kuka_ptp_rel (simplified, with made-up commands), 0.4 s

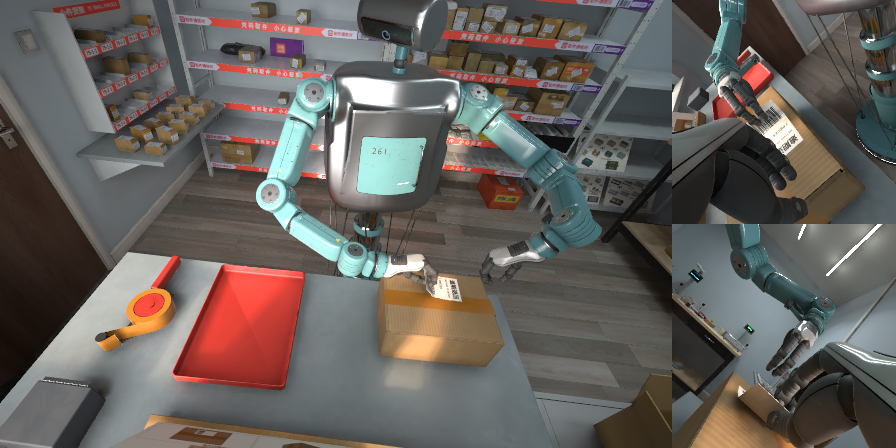R joints 42 26 -65 82 -47 28 90, 445 58 151, 14 69 -71, 14 69 71, 0, tips 15 40 123, 21 51 124, 4 52 124. L joints 64 43 -61 80 96 -84 -69, 472 229 185, 2 12 -99, 17 98 12, 20, tips 15 -29 124, 21 -64 125, 4 -64 126. Torso joints 459. Base. Camera 942 -283 797, -75 12 -66, 10 99 6

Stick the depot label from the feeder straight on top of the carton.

R: PTP_REL {A1 -0.05, A2 0.04, A3 0.10, A4 -0.04, A5 0.06, A6 0.12, A7 -0.08}
R: GRIP(0.3)
L: PTP_REL {A1 -0.64, A2 -1.74, A3 -0.55, A4 0.87, A5 -1.35, A6 1.35, A7 2.07}
